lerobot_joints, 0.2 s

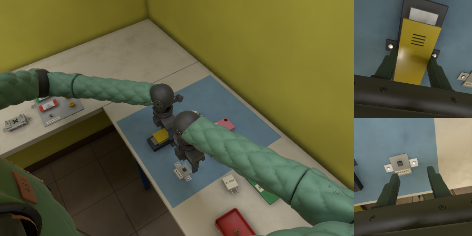R joints 74 39 -103 123 66 -78 102, 555 -71 101, 0 0 -100, -25 -97 0, 50. L joints 42 39 -66 112 53 -94 49, 633 121 38, 0 0 -100, -25 -97 0, 52. Torso joints 857. Camera 201 -411 922, 44 48 -76, 68 -73 -6
{"right_j1.pos": 74.5, "right_j2.pos": 39.1, "right_j3.pos": -103.1, "right_j4.pos": 123.2, "right_j5.pos": 66.4, "right_j6.pos": -78.2, "right_j7.pos": 102.5, "right_grip.pos": 45, "left_j1.pos": 42.0, "left_j2.pos": 39.0, "left_j3.pos": -66.2, "left_j4.pos": 111.9, "left_j5.pos": 53.1, "left_j6.pos": -93.7, "left_j7.pos": 49.3, "left_grip.pos": 47, "t1.pos": 857.2}

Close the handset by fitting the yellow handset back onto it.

{"right_j1.pos": 74.5, "right_j2.pos": 39.1, "right_j3.pos": -103.1, "right_j4.pos": 123.5, "right_j5.pos": 66.3, "right_j6.pos": -78.3, "right_j7.pos": 102.7, "right_grip.pos": 45, "left_j1.pos": 42.0, "left_j2.pos": 39.0, "left_j3.pos": -66.2, "left_j4.pos": 112.1, "left_j5.pos": 53.2, "left_j6.pos": -93.8, "left_j7.pos": 49.3, "left_grip.pos": 38, "t1.pos": 857.4}
